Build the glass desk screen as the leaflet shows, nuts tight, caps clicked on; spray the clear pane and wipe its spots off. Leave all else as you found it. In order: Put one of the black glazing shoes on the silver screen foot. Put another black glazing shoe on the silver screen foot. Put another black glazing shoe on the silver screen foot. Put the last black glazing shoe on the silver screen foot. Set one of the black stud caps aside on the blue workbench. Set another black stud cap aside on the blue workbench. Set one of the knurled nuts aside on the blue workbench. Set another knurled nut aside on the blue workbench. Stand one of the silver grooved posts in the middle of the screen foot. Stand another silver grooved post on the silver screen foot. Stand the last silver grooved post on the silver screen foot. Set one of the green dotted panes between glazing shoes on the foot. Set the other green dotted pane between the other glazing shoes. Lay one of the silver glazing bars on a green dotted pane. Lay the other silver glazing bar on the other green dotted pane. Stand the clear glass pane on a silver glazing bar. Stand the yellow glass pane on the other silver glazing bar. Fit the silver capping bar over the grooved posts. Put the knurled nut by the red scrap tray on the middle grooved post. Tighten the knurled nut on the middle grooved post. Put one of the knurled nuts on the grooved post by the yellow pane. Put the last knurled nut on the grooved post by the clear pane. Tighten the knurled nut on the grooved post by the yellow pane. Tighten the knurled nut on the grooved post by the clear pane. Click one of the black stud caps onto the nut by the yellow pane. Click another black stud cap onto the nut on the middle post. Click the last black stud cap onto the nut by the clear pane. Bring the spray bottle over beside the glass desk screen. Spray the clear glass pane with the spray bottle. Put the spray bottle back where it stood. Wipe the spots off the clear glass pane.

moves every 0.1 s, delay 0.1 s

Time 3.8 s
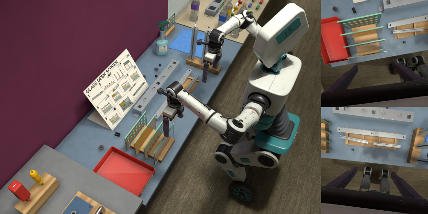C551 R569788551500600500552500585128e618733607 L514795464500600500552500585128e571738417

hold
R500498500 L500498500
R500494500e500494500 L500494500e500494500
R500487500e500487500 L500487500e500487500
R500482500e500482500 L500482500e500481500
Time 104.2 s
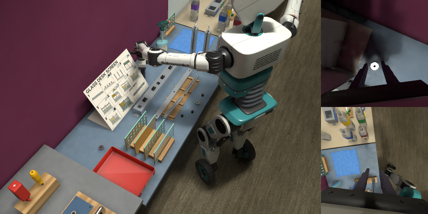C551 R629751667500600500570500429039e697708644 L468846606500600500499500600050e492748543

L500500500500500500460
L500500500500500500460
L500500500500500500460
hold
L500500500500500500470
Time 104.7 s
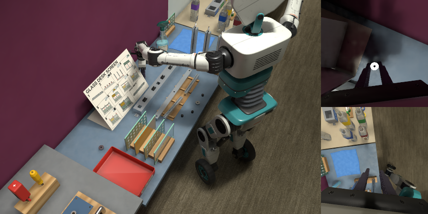C551 R629751667500600500570500429039e697708644 L468847607500600500499500600029e492748543

hold
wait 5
L500493500
L500485500
L500472500
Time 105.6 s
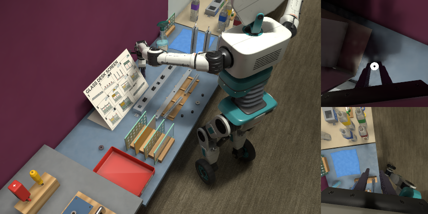C551 R629751667500600500570500429039e697708644 L468843607500600500499500600029e491746541

L502462500
L508455498
L519456495e493477484
L533468492e494479483
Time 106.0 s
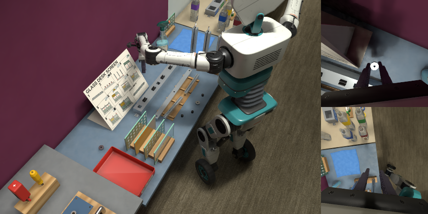C551 R629751667500600500570500429039e697708644 L470828606499600500499500600029e489740537

L545483489
L551494488
L552501488
L553505488
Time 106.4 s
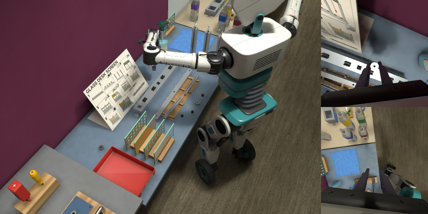C551 R629751667500600500570500429039e696709644 L493821601499600500499500600029e486734528

L553506488
L553505488
L553505488e501499507
L552505488
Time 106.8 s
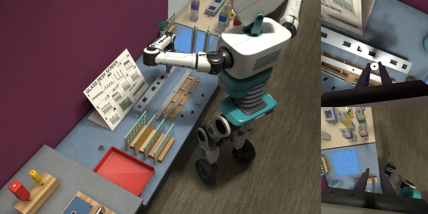C551 R629751667500600500570500429039e696708644 L516823595499600500499500600029e487734530

L552505488
L552505488
L552505488
L552505488
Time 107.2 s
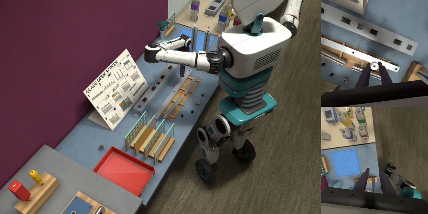C551 R629751667500600500570500429039e697708644 L538826590499600500499500600029e489737538

L552505488e512508532
L552505488e516509536
L552505488e520512538
L551509488e524517538
